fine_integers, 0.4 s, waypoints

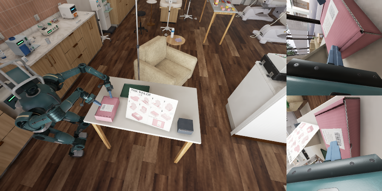R 503 -18 965, 69 -20 -70, -67 17 -72, 0. L 593 90 936, 24 -86 -45, -10 44 -89, 0. Base. Camera 846 -755 1929, 5 64 -76, 100 -8 0
50275,-1808,96473,-15413,20057,-8590,0,59274,8980,93616,-3237,25308,-15481,0,0,0,0

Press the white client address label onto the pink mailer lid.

58372,-5309,95977,-16860,21844,-6134,13,59279,9069,92228,-3341,25527,-15284,25,0,3,-2
